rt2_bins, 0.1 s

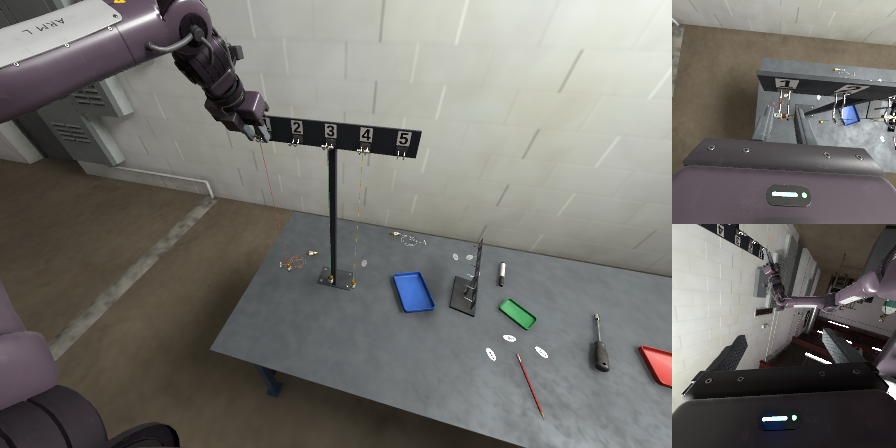R 254 -145 862, 44 90 -7, -86 40 -30, 110. L 656 359 638, 54 0 -84, 0 -100 0, 29. Base. Head 15 42. Camera 136 22 890, 71 20 -67, 26 -96 0

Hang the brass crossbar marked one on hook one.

0 128 128 128 128 128 128 0 130 128 126 128 128 128 209 128 128 128 128 128
